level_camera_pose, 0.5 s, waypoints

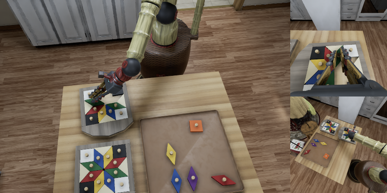R -262 961 608, -70 70 -13, -18 0 98, 13. Base. Camera 1025, -1 84 54, 100 1 0
R435740402430570487482500598013 B500500500

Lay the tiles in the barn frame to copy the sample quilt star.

R434743402430570487481500598000
